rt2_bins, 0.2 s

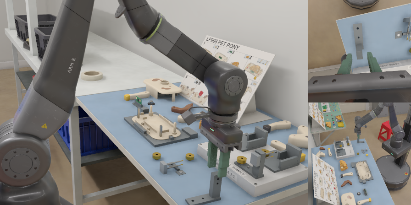R 405 -294 91, 0 0 -100, 48 88 0, 37. Base. Camera -289 -642 545, 73 58 -36, 63 -77 3

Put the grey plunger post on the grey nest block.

0 128 128 114 128 128 128 168 128 128 128
